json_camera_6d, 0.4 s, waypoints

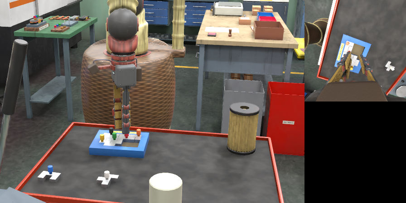R -78 62 1193, -1 94 35, 26 34 -90, 29. Camera 559, 1 -94 -35
{"arm": {"position": [-0.078, 0.062, 1.193], "rotation": [0.965, -0.083, 0.250, 0.263, 0.341, -0.902], "gripper": 0.029}}

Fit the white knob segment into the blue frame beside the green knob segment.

{"arm": {"position": [-0.107, 0.123, 1.044], "rotation": [0.800, -0.205, 0.563, 0.599, 0.288, -0.747], "gripper": 0.032}}
